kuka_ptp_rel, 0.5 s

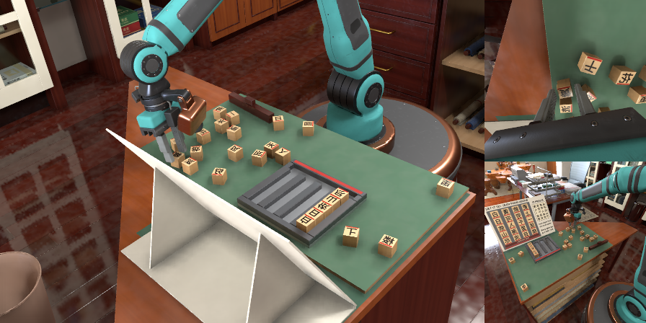R joints -8 13 107 10 64 -113, 716 133 754, -8 15 -99, -90 -44 0, 36. Camera 1037 1113 1430, -36 -73 -58, -86 51 -9

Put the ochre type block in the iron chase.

PTP_REL {A1 0.01, A2 0.08, A3 0.10, A4 -0.02, A5 -0.12, A6 -0.02}
GRIP(0.0)
